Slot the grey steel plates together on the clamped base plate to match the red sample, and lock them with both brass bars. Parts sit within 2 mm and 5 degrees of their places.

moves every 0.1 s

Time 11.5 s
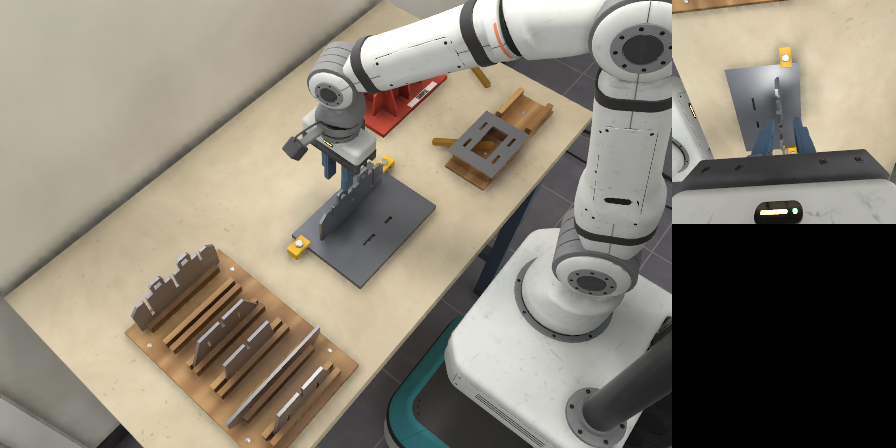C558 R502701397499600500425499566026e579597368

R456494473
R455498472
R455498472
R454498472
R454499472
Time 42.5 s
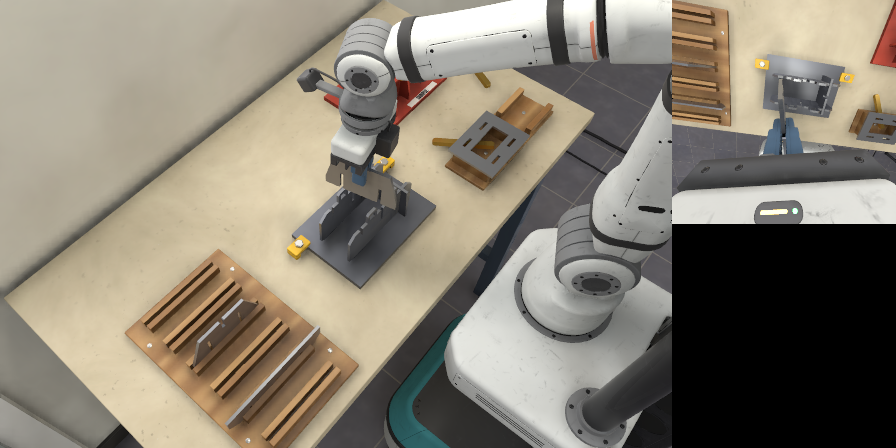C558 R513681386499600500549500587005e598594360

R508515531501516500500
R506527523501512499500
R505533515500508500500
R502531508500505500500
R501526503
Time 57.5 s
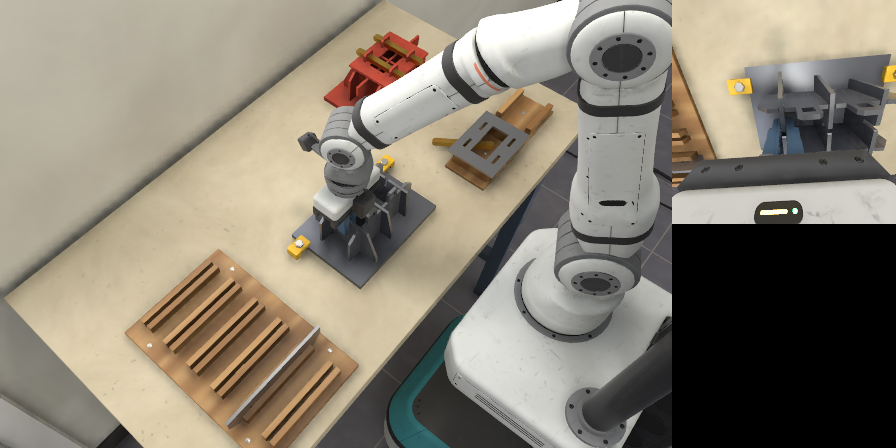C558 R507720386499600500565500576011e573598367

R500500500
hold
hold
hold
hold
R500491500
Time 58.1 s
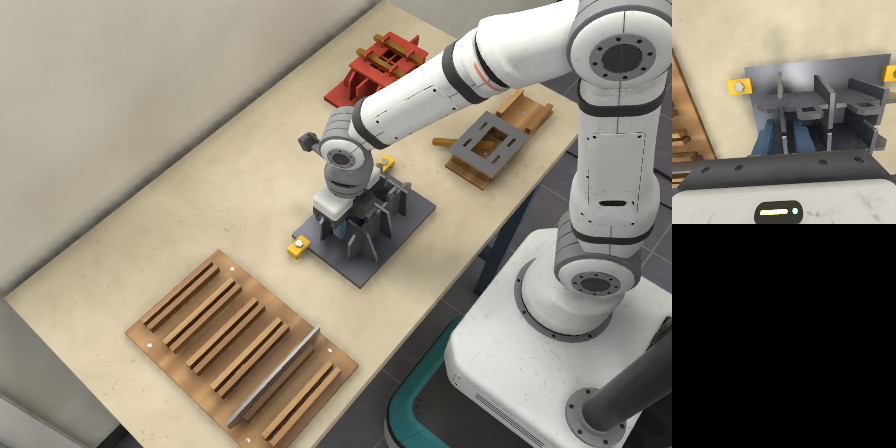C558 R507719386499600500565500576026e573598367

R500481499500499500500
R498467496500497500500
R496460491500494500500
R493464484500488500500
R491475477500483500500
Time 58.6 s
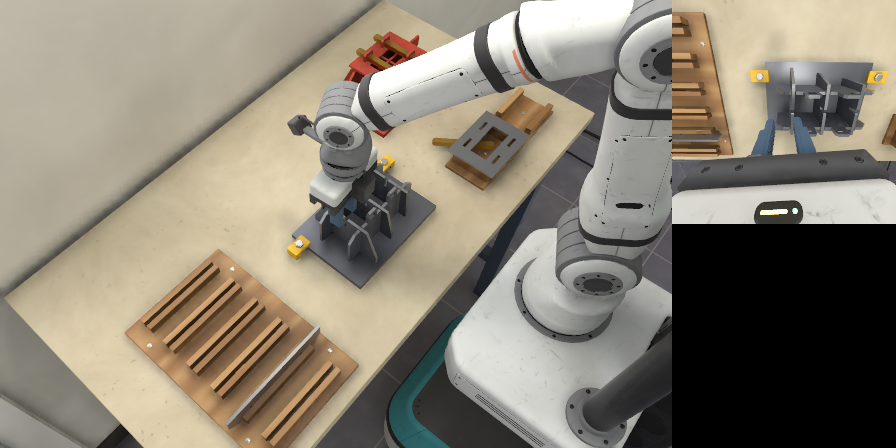C558 R505703381499600500555500583026e582595364

R489488474500481500500
R489496474500481499500
R489501474499481499500
R489502474499481500500
R490503474499481501500
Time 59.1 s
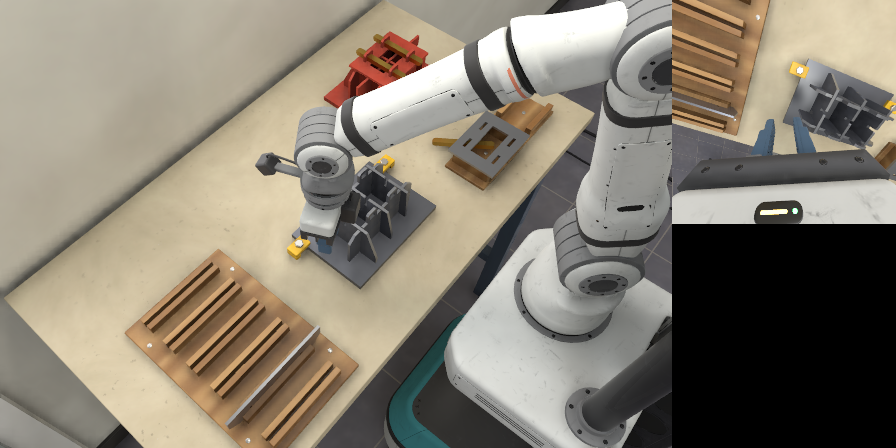C558 R499701368500600500524500597026e580596362

R490503474500481500500
R490504475500481500500
R489504475500481500500
R490505474499481500500
R489506474499481500500
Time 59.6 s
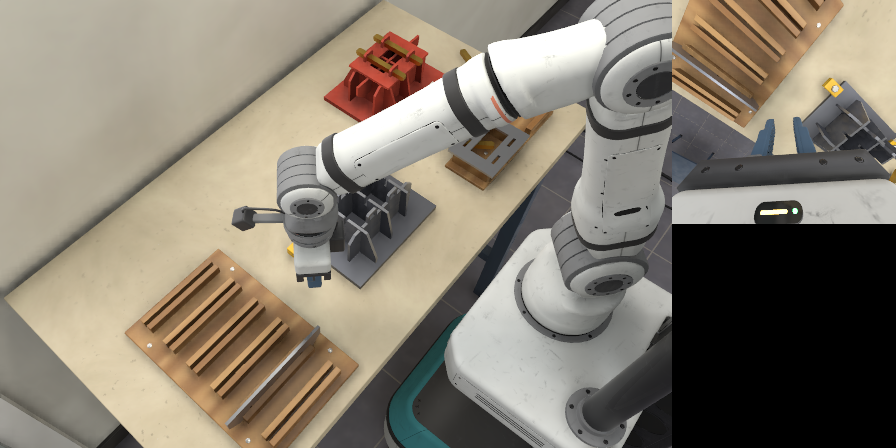C558 R494704354500600500489500599026e574597359

R490506474500481500500
R490506474500481501500
R490507474500480501500
R489508474499481500500
R489508474499481500500
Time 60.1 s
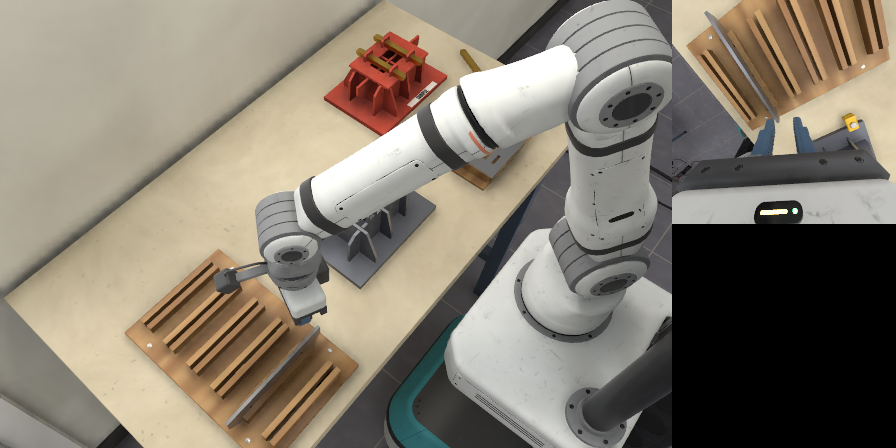C558 R488707340500600500455500590026e567600354

R490508474500481500500
R490508474500481500500
R490508475500482500500
R490508478500483500500
R493508482499486501500
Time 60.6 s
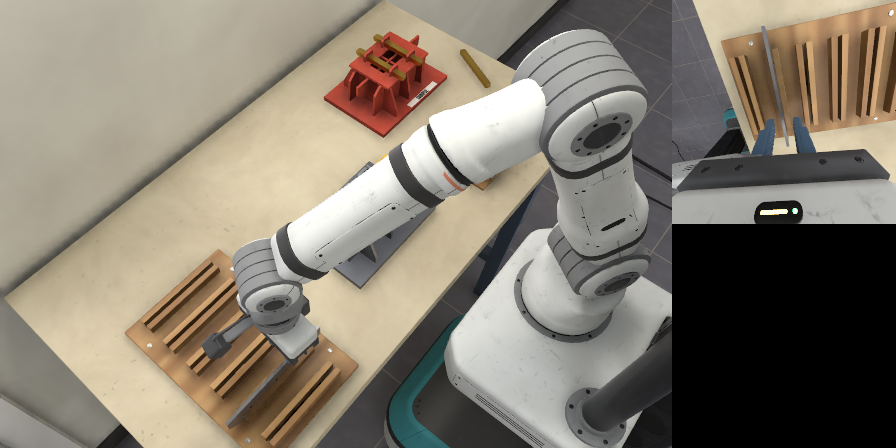C558 R483712328500600500429499570026e559603349

R495510488499491501500
R498512494500495500500
R499510497500498500500
R500506499
hold
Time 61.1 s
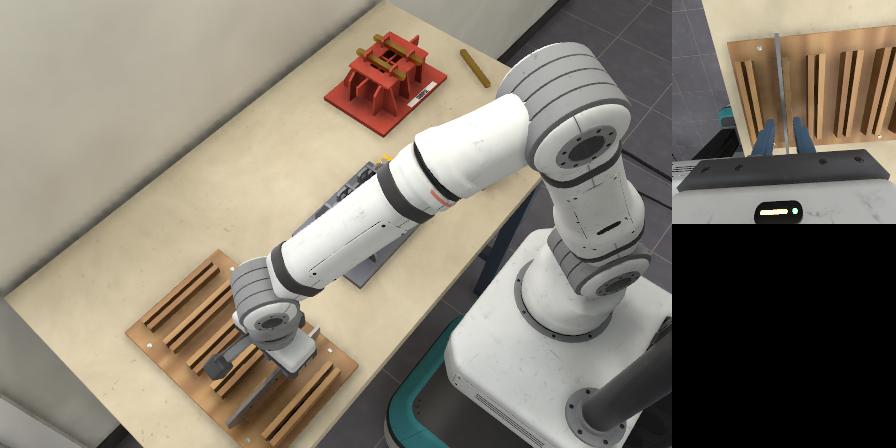C558 R482716325499600500424499565026e556605347

hold
hold
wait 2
R500509500
R500517500
R500521500
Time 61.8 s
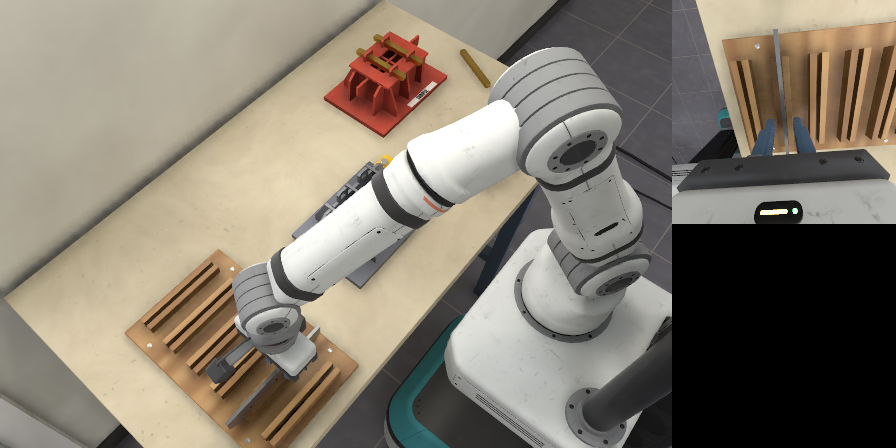C558 R482721325499600500424500566026e554606346

R500518500
R500511501
hold
R500500500
R501500500501500500474
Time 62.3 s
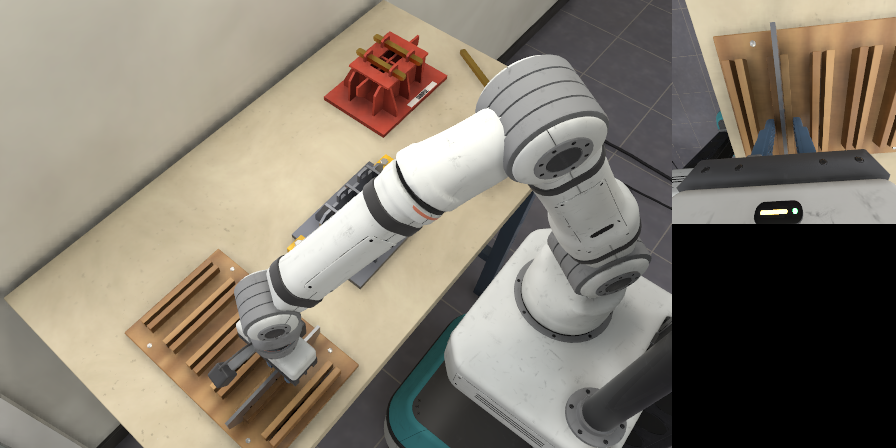C558 R482725325499600500424499566026e551608345

hold
R500500500500500500500
R500499500
hold
hold
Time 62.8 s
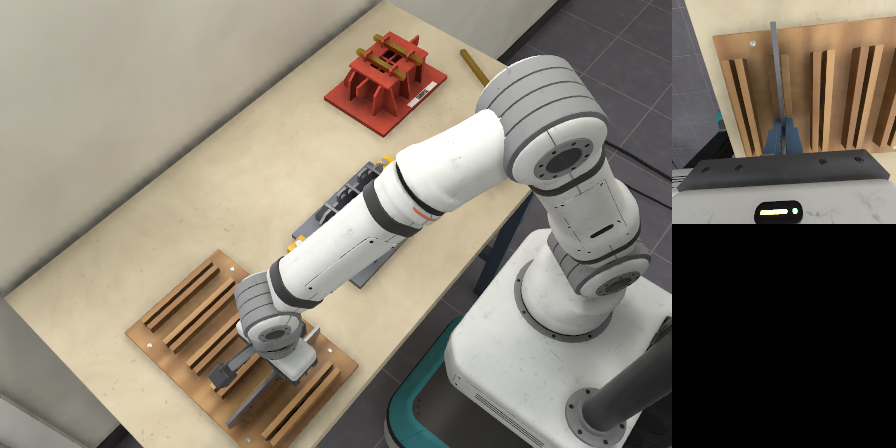C558 R482725325499600500424499566005e552608345

hold
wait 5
R500490500
R501480501
R503469507
R507462515
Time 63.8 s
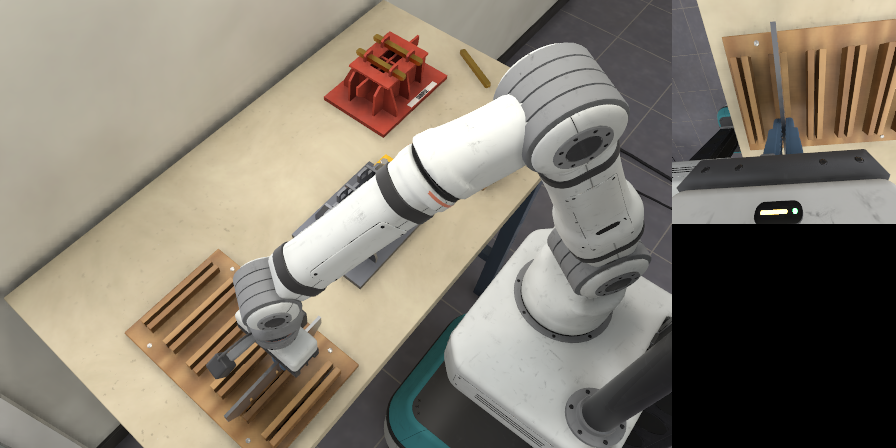C558 R483716327499600500424499565005e556605347

R513463528
R520469538
R523474545
R523477547
R523480548
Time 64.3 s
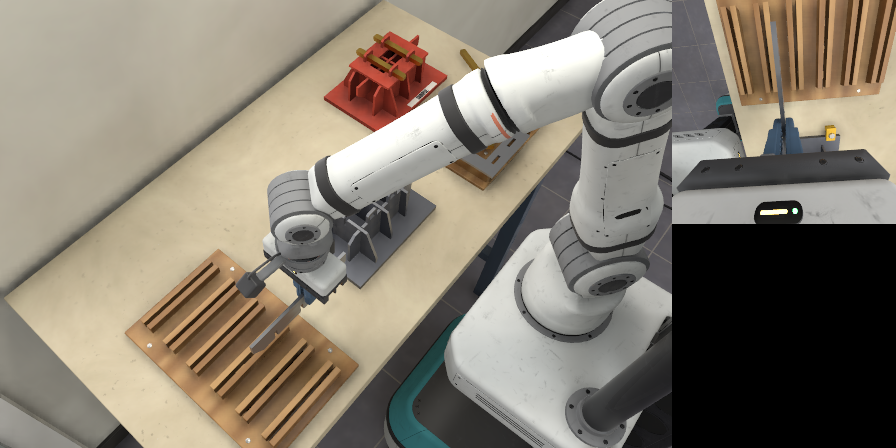C558 R493701348499600500424499566005e573598356

R523483548
R524485549
R525488550
R525492551
R524495551
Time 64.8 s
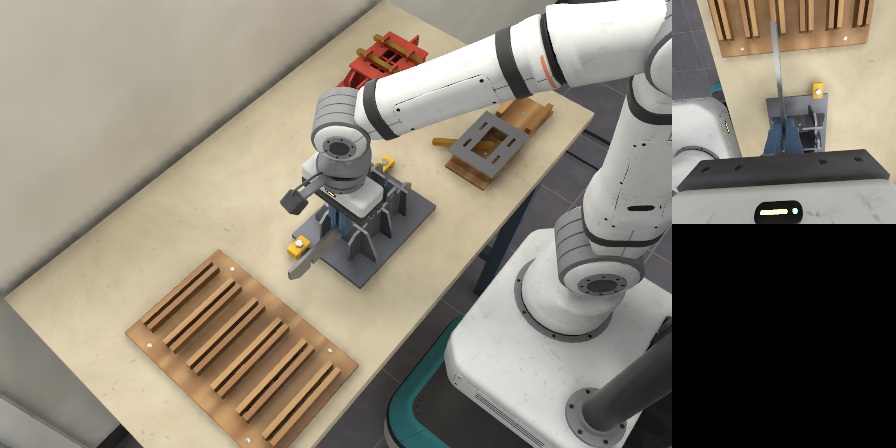C558 R506696374499600500424499566005e587595361

R524499551
R524502550
R522506545
R518509538
R513514526
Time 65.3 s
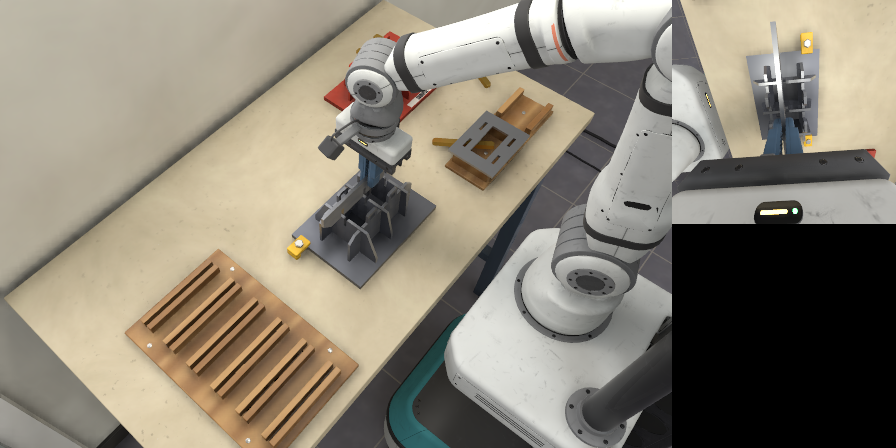C558 R517699397499600500425499566005e592594363

R507517516
R503515508
R501512503
R501507501
R500503500
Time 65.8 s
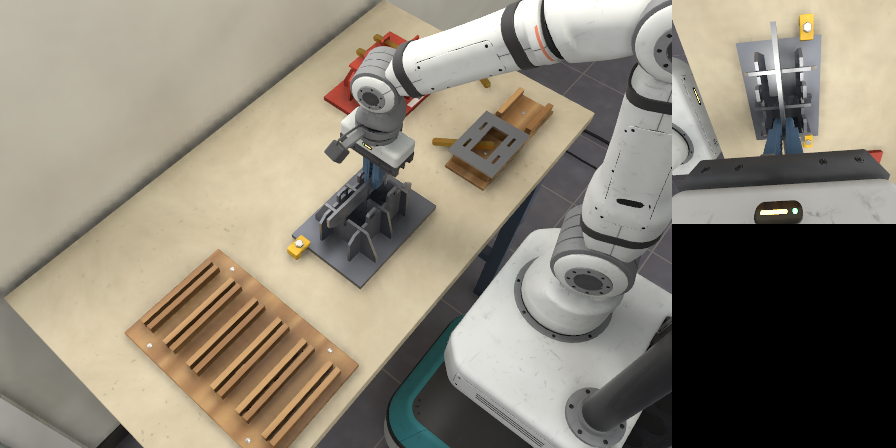C558 R519705400499600501424499566005e588595366

hold
hold
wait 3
R500502500
R501504499
R501506499
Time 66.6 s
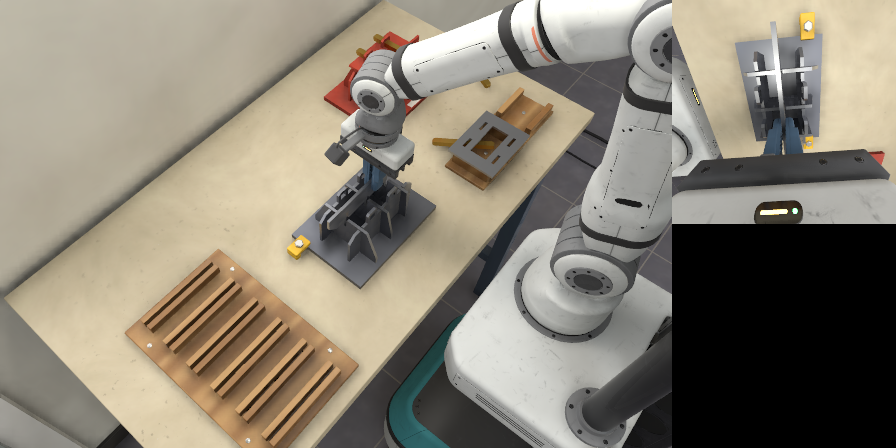C558 R519707400499600501424499566005e588595366

R500506500
R500509500
R500512500
R500510500
R500508500
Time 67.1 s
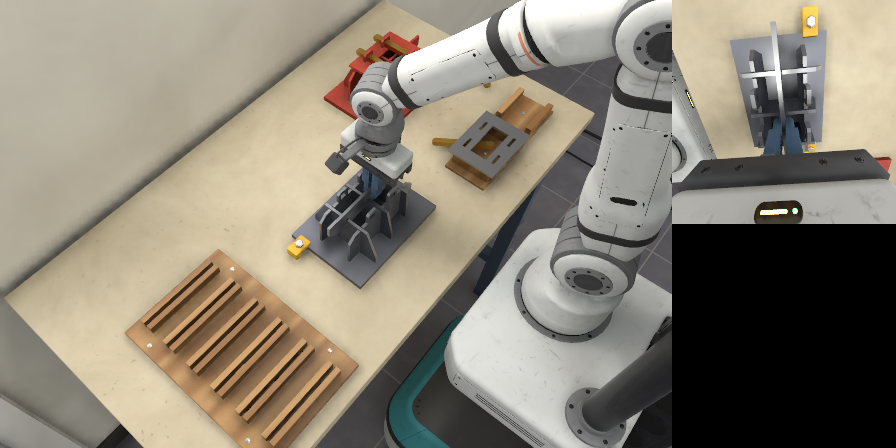C558 R519712400499600501424499566005e584595367

R500509500
R501511500
R500509500
R500506500
R500503500
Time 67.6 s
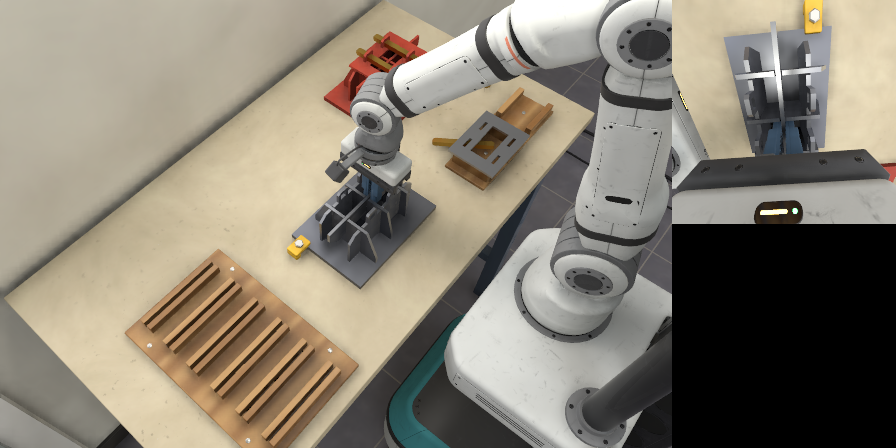C558 R519717400499600501424499566005e581596369

hold
hold
R500500500500500500514
R500500500500500500510
hold
hold
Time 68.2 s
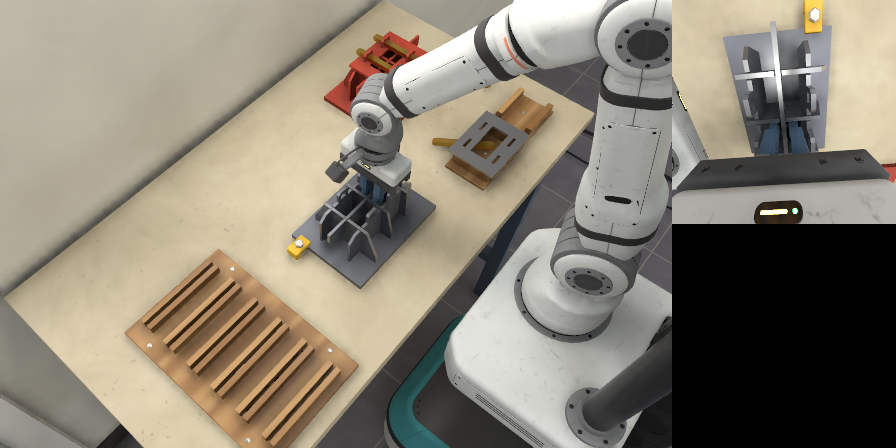C558 R519717400499600501424499566015e581596369

hold
hold
R500490500
R501479500
R502465501
R506458503500500500540
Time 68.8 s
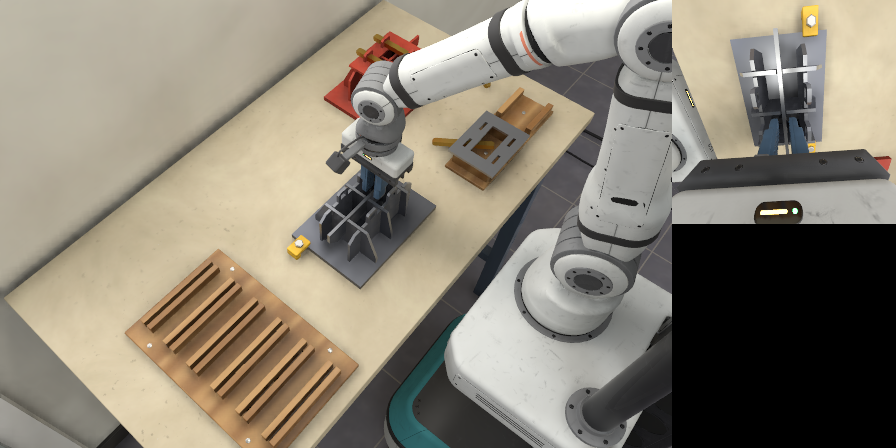C558 R519709400499600501424499566015e586595367

R520468513500500500540
R537486523500500500540
R546501529499500499540
R548507530500500499540
R548510530500500499540
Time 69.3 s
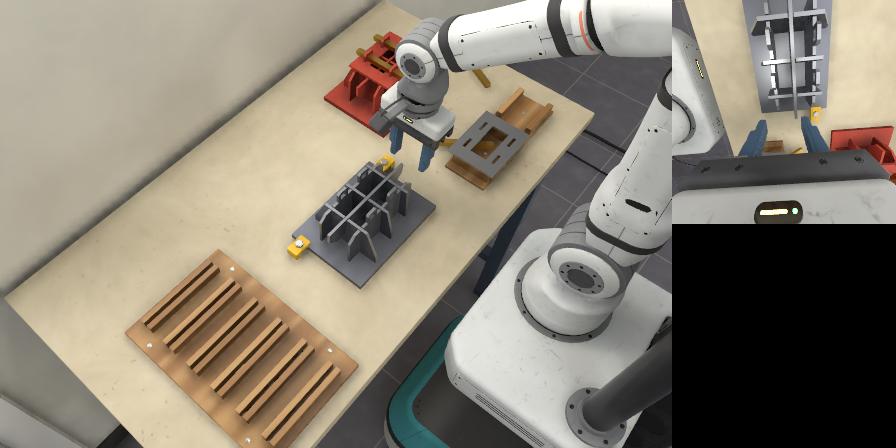C558 R537702411499600500424499566053e598594361

R549511530500500500540
R549511531500500500540
R549511531501500499539
R549511531501500499500
R547512530
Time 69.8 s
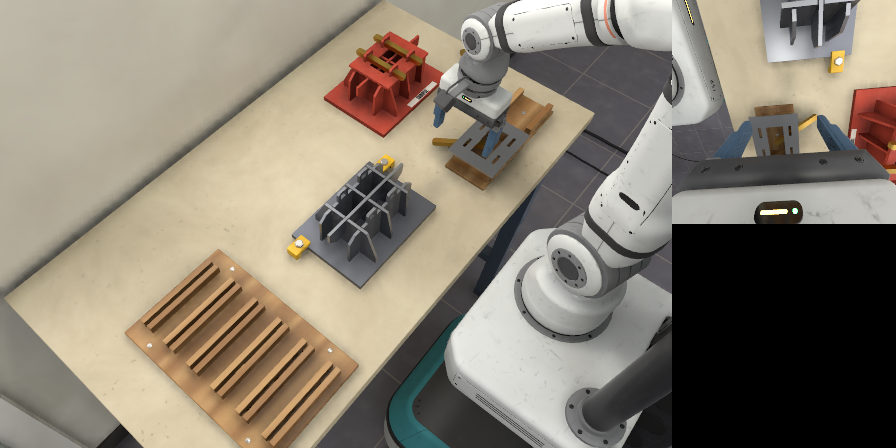C558 R562707427499600500425499566098e599594361

R541516526
R532519520
R520520512
R510518505
R503513501
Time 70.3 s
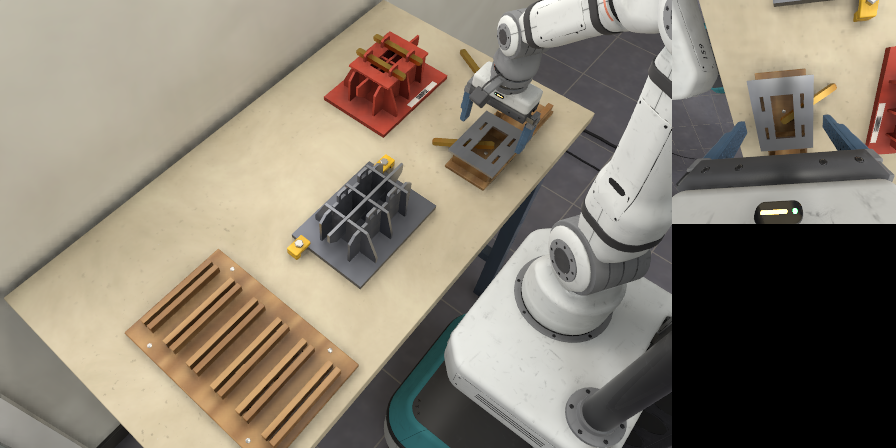C558 R576716436499600500425499566110e597594370

R501507501
R500503501
hold
hold
hold
hold
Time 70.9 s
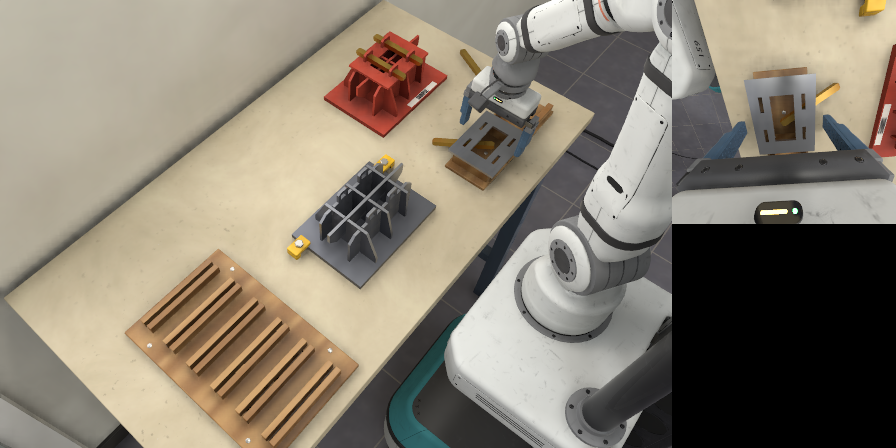C558 R576718436500600501424499566110e596595372

R500506500
R501513500
R501516500
R500514500
R500509500
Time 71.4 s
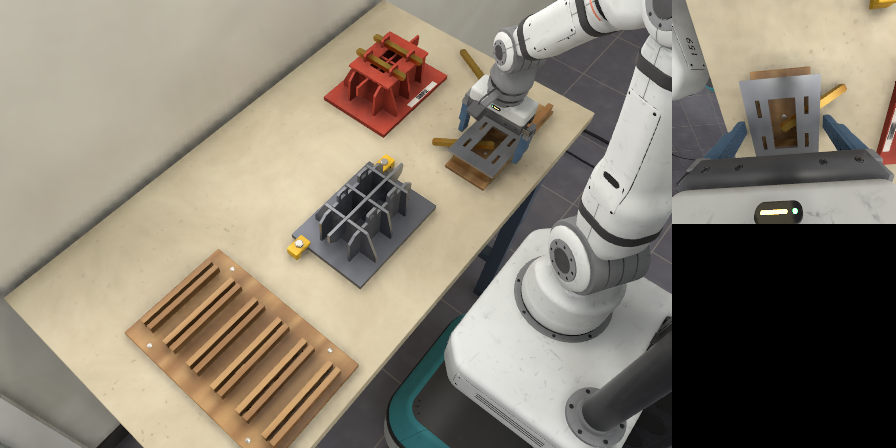C558 R577724436500600501424499566110e595595377

hold
hold
R500499500501500500460
R500499500500500500460
R500500500500500500460
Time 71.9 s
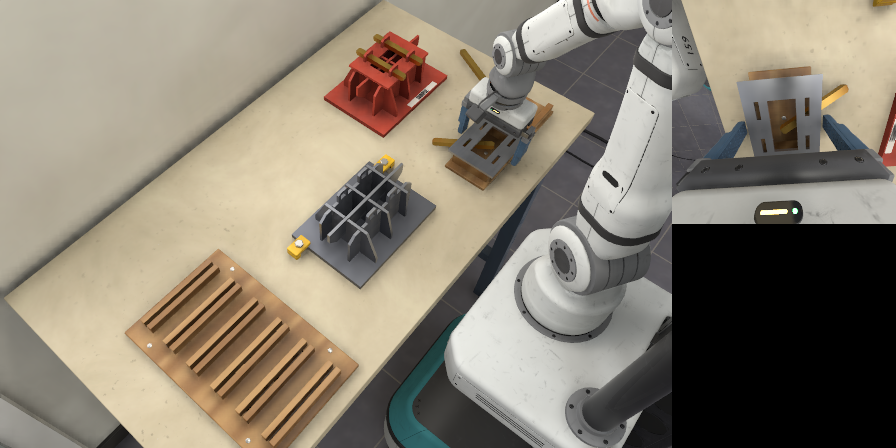C558 R577725436500600501424499565109e595596377

R500500500500500500460
R500500500500500500460
R500500500500500500490
R500500500500500500490
R500500500500500500490
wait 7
R499501500
hold
hold
R499493500
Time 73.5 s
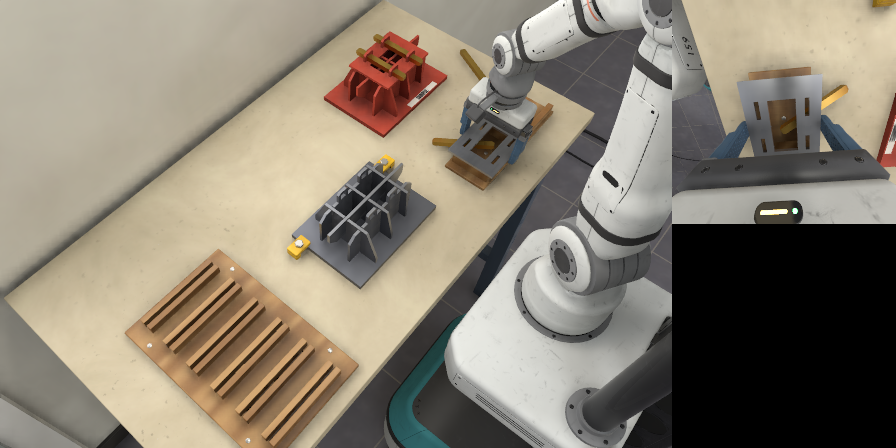C558 R576724436500600501424499566100e595596378

R497484499
R489473493
R480466486
R470467480
R463471476
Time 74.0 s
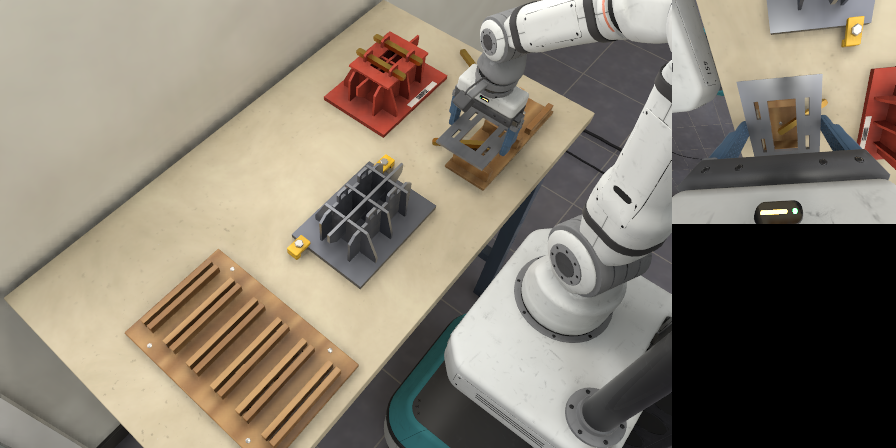C558 R567711429500600501425499566100e598594365

R459476474
R458479473
R457482472
R456485472
R455489471
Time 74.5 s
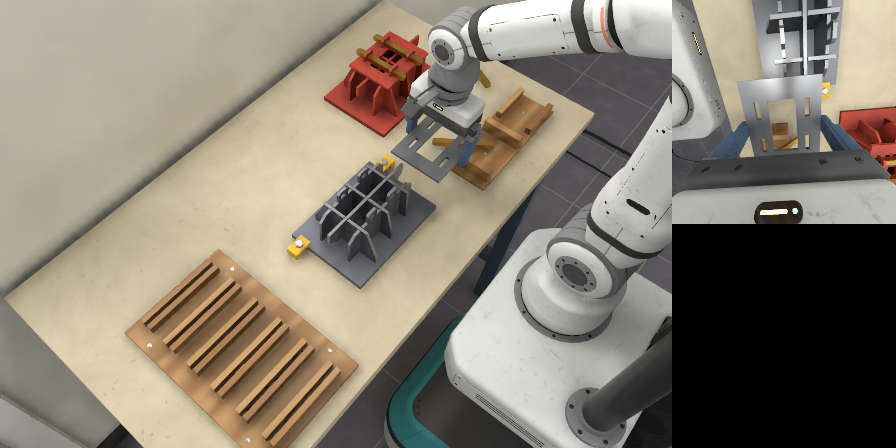C558 R544701415500600501425499566100e601594359

R455492471
R455496470
R456499471
R460502474
R467504479
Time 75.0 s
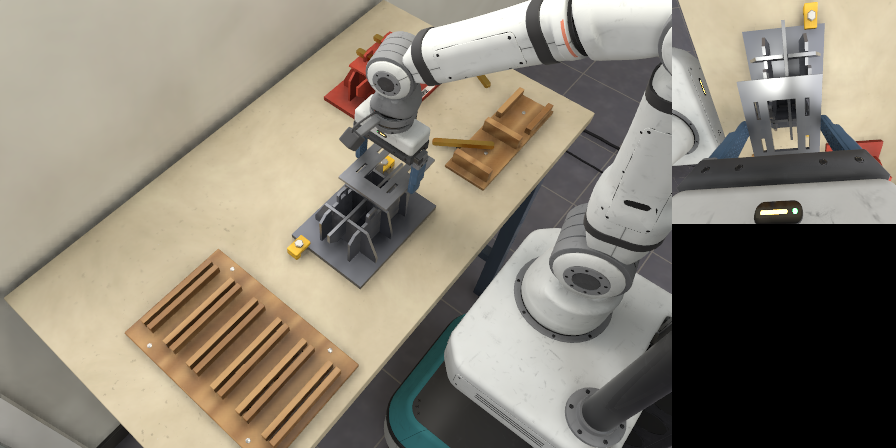C558 R522701401500600501424499566100e594594363

R475507484
R483509489
R490509494
R496508497
R499505499
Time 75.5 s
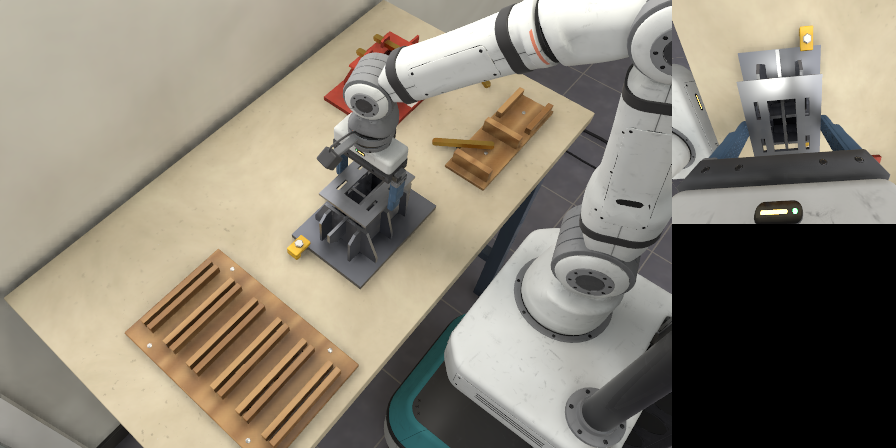C558 R516705397499600501424499566100e587595365

R500502500
hold
hold
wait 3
R501502500
R501505499
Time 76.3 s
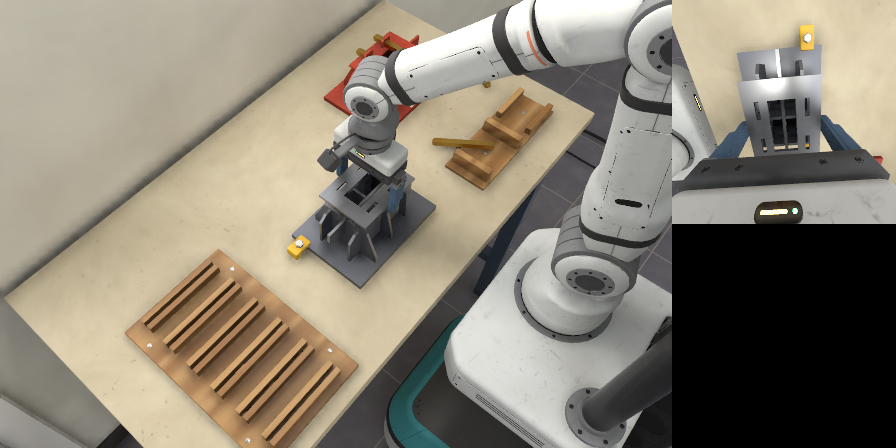C558 R516707397499600501424499566100e586595366

R501504500
R500502500
hold
hold
R499499501
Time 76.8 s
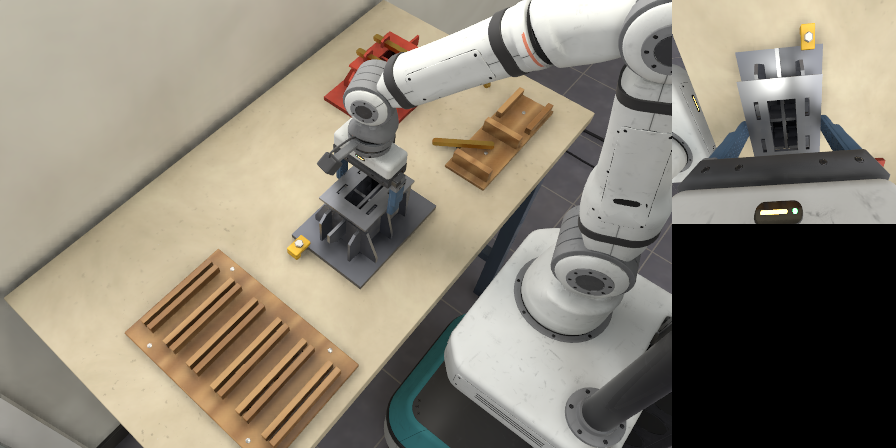C558 R516708397499600501424499566100e585595366

hold
R499500501
R500501500
R500502500
R501504499
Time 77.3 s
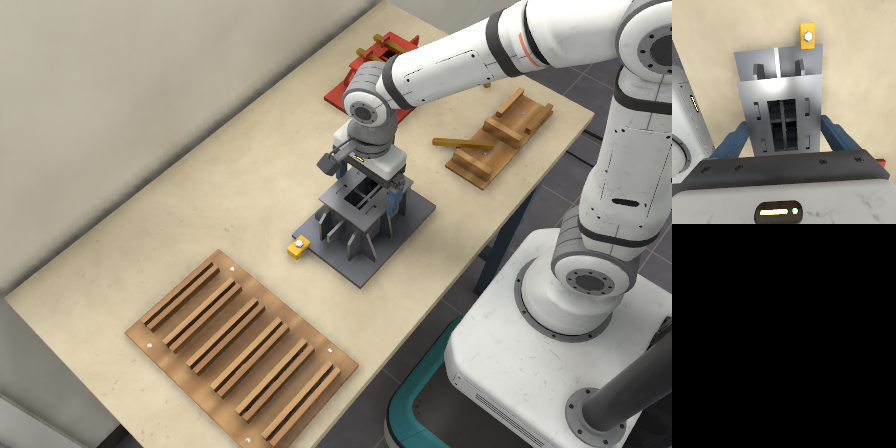C558 R516709397499600501424499566100e585595367

R501507499
R501510500
R500509500
R500506500
hold
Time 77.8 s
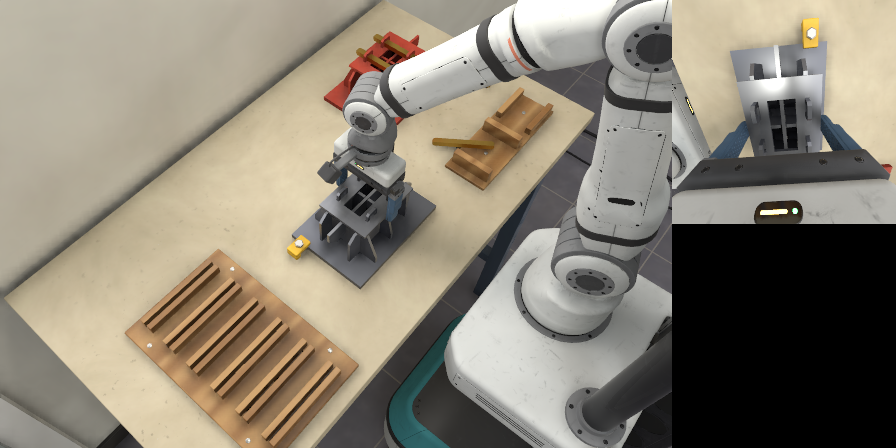C558 R516713397499600501424499566100e582596368

hold
hold
R500501500500500500514
hold
hold
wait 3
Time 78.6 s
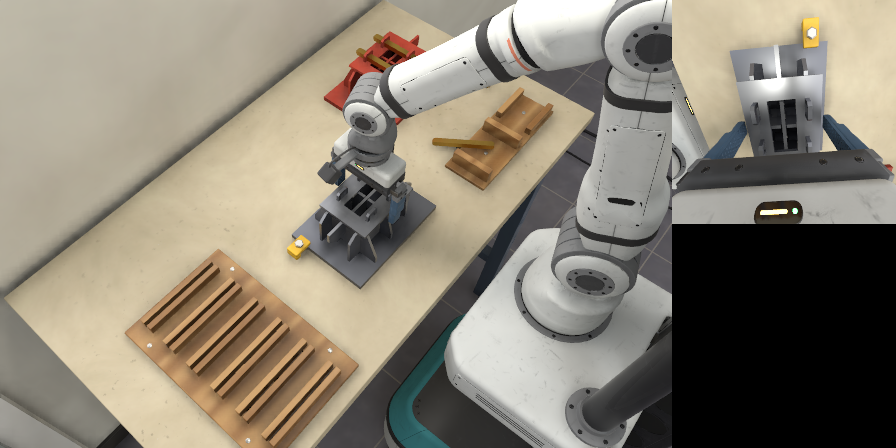C558 R516714397499600501424499566110e582596368

hold
hold
R501492500
R501482501500501500460
R505471506500504500460
R509465513501508499460
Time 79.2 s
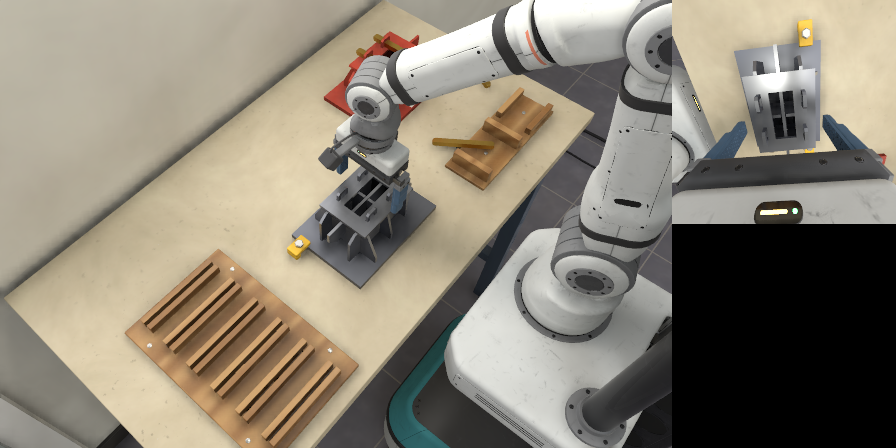C558 R517705398499600501427499568105e586595366

R515471520501512498500
R519483525501516498460
R521494528501518498460
R522499529501518498460
R522501528501518498460
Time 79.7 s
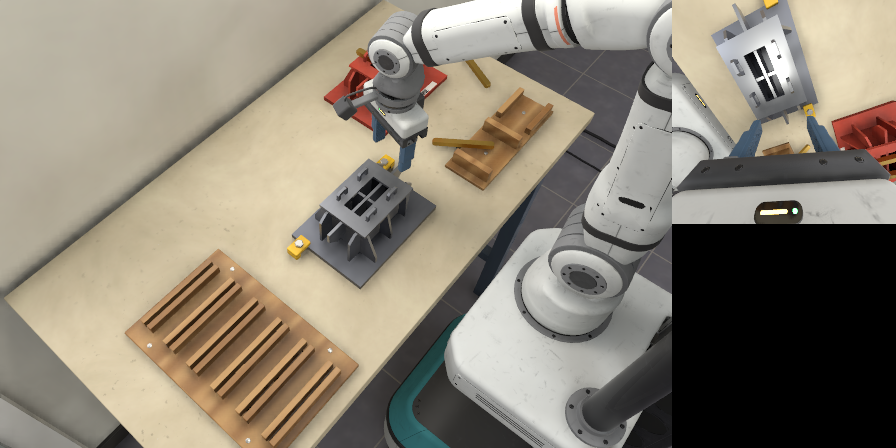C558 R528699412502600502450500587060e592594365

R522503528501518497462
R522505528501518497500
R522508528501518497500
R522511528501518498500
R521514527501518498500
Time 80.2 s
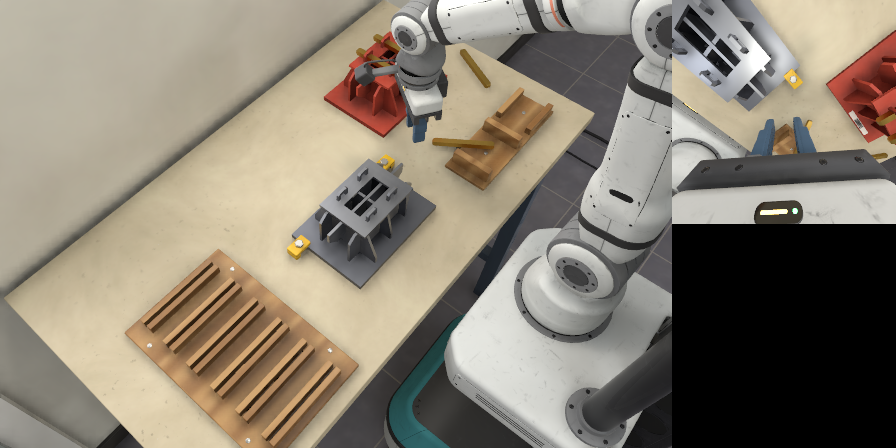C558 R539703427507600501481500598026e590595369

R521517527501517497500
R521521527501517497500
R521526527501518497500
R520529526500517498500
R517529522500514498500
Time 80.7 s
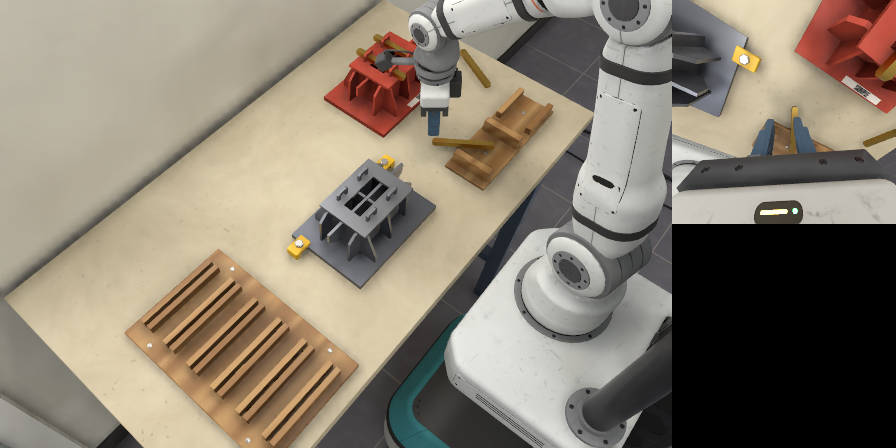C558 R550716440511599498512501599026e584597382

R513527516500511498500
R508521509501506499500
R504516504501503500500
R501509501
R500505500
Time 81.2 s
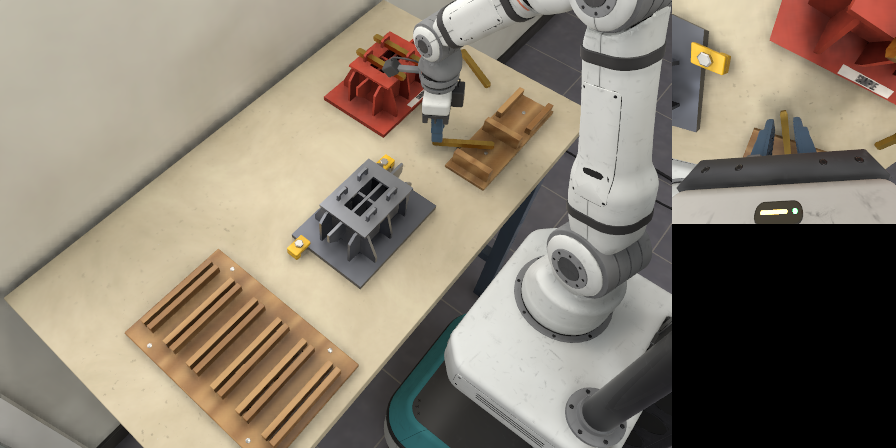C558 R553725444512599497521500598026e581601390

hold
hold
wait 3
R501506500
R502513500500499499500
R503515500
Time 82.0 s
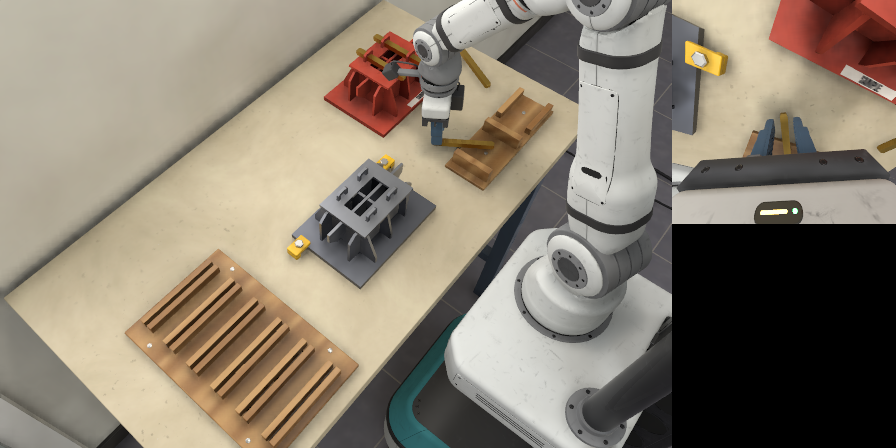C558 R553728444512599498520500598026e580601392

R502513499
R502508499
hold
hold
R500499500500500500474
hold
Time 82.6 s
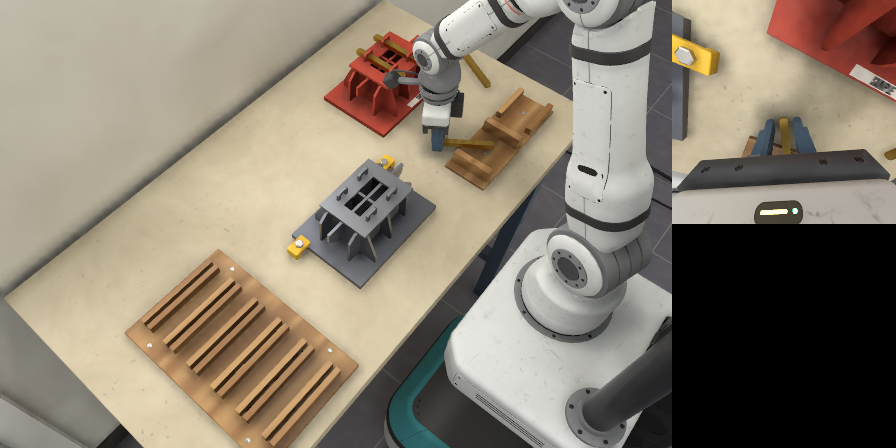C558 R554731444513599498520500598026e578602394

hold
hold
hold
hold
hold
hold
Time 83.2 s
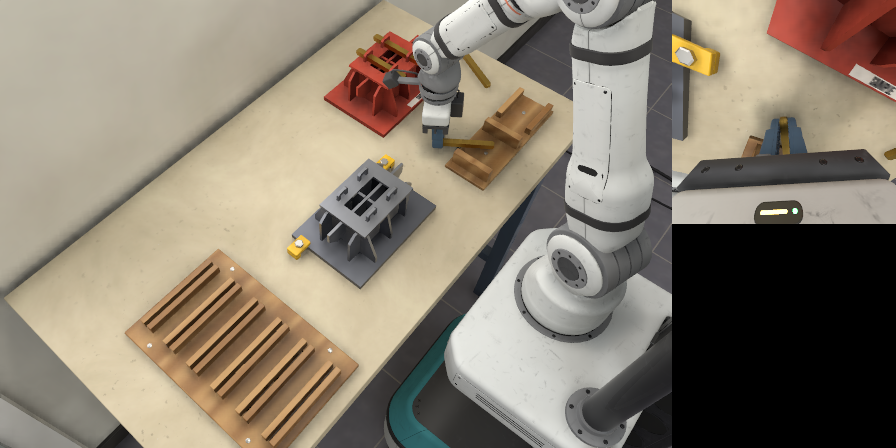C558 R554731444513599498520500598011e578602394

R499491500
R496481499500501501500
R487469496500503501500
R476463493500506501500
R463465490501509502500
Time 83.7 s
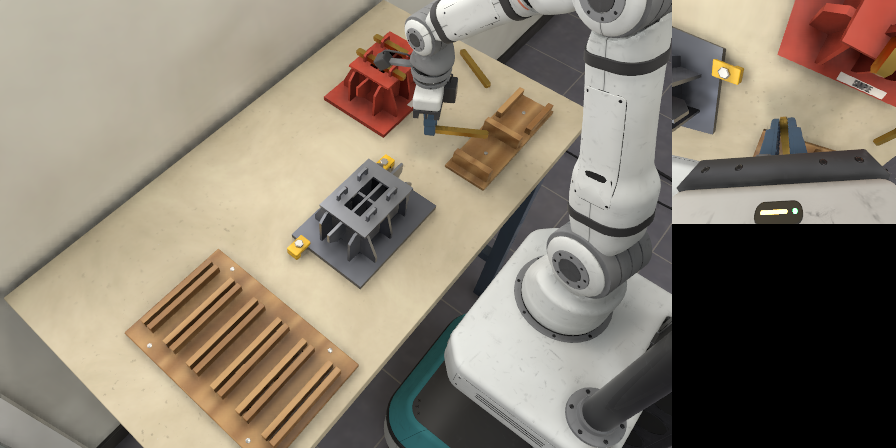C558 R547718442511599497526500597011e581600387

R454472487501511503500
R449478486501512503500
R447480486500512503500
R447481486501512503500
R447482486501513503500
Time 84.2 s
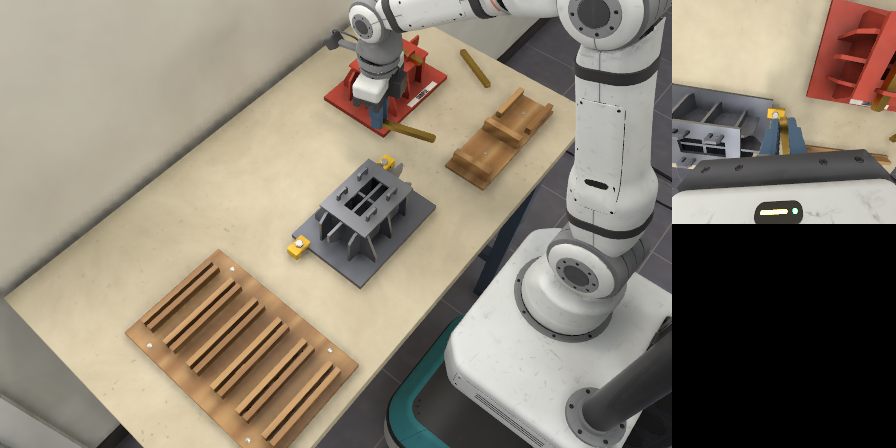C558 R520706435505600498546499589011e576599383

R446485485501513503500
R446487485501513503500
R449492486502512503500
R456497489502510503500
R470507493501507502500
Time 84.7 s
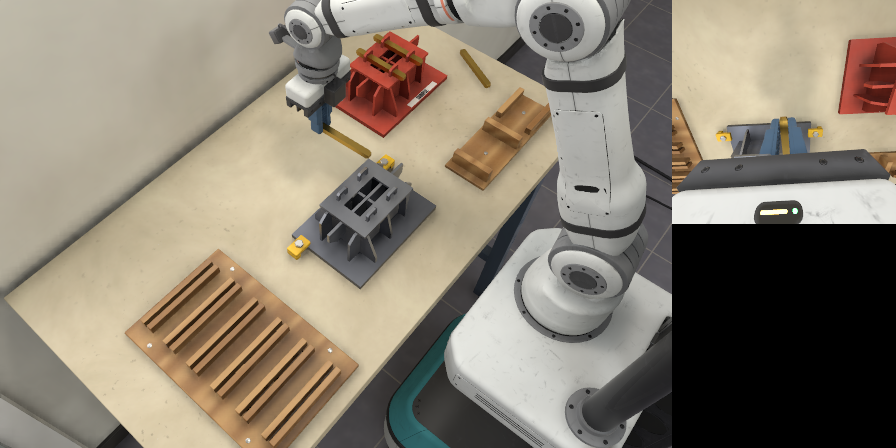C558 R495702428500600500564499577011e566603382

R483516496500504501500
R493517498
R499513499
R500507500
R501504500
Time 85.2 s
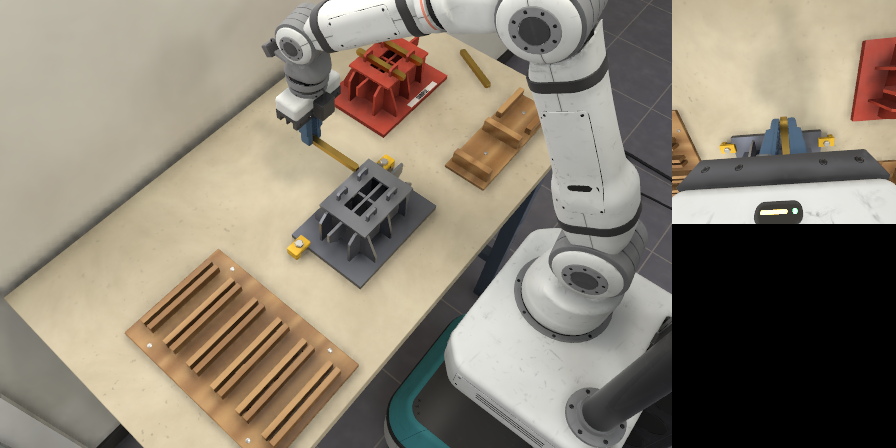C558 R492709427500600500565500576011e561605384

hold
hold
R500499500
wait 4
R503501498
R505503495
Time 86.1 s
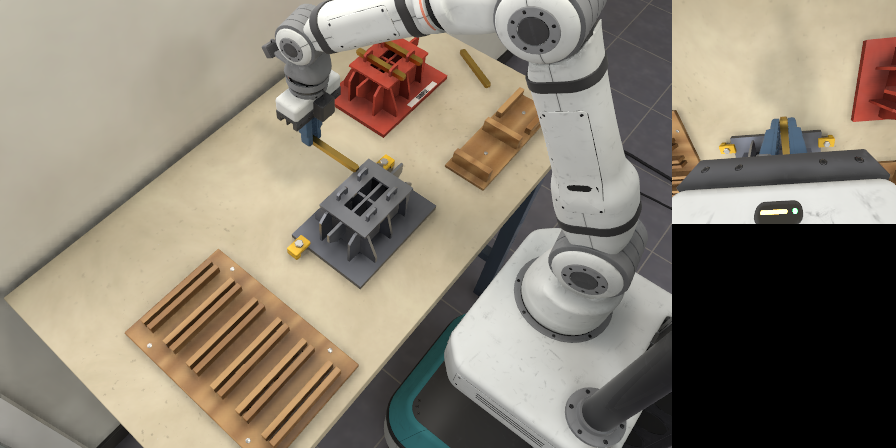C558 R492709427500600500565500576011e561605384

R506502494500500501500
R507500494
R509499493500500500500
R511500491
R514500488
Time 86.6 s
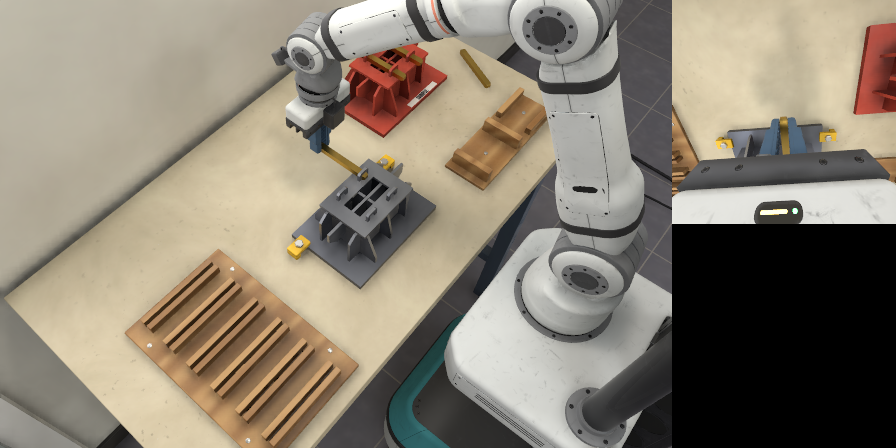C558 R496710423499600501565500576011e564603382

R517499485
R519499484
R518499485
R514499488
R511500491
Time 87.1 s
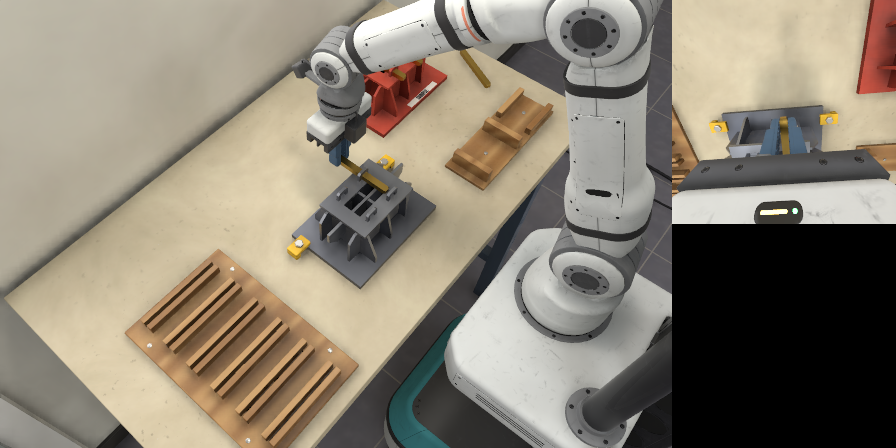C558 R505710416499600501565500576011e572599376

R510500492
R511500491
R511499490
R511500490
R508500493
